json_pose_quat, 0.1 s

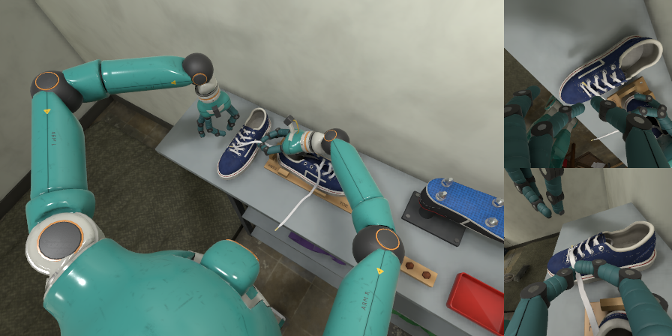R 515 160 886, -15 86 -48, 96 2 -27, 14, tips 0 -17 146, 12 -8 133, -12 37 146. L 470 267 944, 1 -10 -99, 78 -62 7, 37, tips 0 12 145, 12 -72 146, -12 -11 147. Base. Camera 144 -131 1693, 31 31 -90, 54 -84 -10
{"right": {"position": [0.515, 0.160, 0.886], "rotation": [0.435, -0.649, -0.566, -0.263], "gripper": 0.014, "thumb": [0.000, -0.017, 0.146], "index": [0.012, -0.008, 0.133], "middle": [-0.012, 0.037, 0.146]}, "left": {"position": [0.470, 0.267, 0.944], "rotation": [0.047, 0.901, 0.431, -0.019], "gripper": 0.037, "thumb": [0.000, 0.012, 0.145], "index": [0.012, -0.072, 0.146], "middle": [-0.012, -0.011, 0.147]}, "base": [0.000, 0.000, 0.000]}

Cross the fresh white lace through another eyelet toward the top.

{"right": {"position": [0.517, 0.152, 0.902], "rotation": [0.424, -0.669, -0.555, -0.255], "gripper": 0.013, "thumb": [0.000, -0.016, 0.146], "middle": [-0.012, 0.038, 0.146]}, "left": {"position": [0.471, 0.270, 0.949], "index": [0.012, -0.073, 0.146]}}
